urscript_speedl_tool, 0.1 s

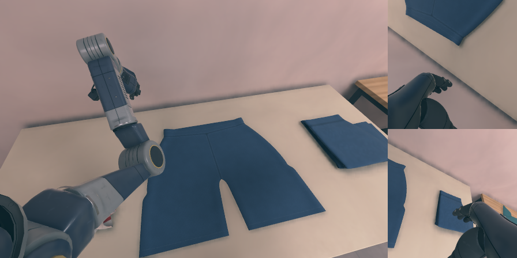R 527 345 189, 0 100 0, 14 0 99, 96, tips 15 -12 123, 21 106 124, 4 106 125, -13 107 122, -28 104 102. L -286 422 540, -62 63 46, -77 -61 -20, 96, tips 15 12 123, 21 -106 124, 4 -106 125, -13 -107 122, -28 -104 102. Base. Head 8 50. Camera 1464, 0 77 64, 100 0 0

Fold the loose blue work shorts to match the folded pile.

speedl(in_tool([0.000, 0.000, 0.000, 0.00, 0.00, 0.00]), a=5) # right
rq_move(0) # right
set_thumb([0.000, 0.000, 0.000]) # right
set_index([0.000, 0.000, 0.000]) # right
set_middle([0.000, 0.000, 0.000]) # right
set_ring([0.000, 0.000, 0.000]) # right
set_little([0.000, 0.000, 0.000]) # right
speedl(in_tool([-0.066, -0.223, -0.020, 0.62, -0.09, -0.09]), a=5) # left
rq_move(0) # left
set_thumb([0.000, 0.000, 0.000]) # left
set_index([0.000, 0.000, 0.000]) # left
set_middle([0.000, 0.000, 0.000]) # left
set_ring([0.000, 0.000, 0.000]) # left
set_little([0.000, 0.000, 0.000]) # left
set_base([0.000, 0.000, 0.00])
set_head([0.00, 0.00])
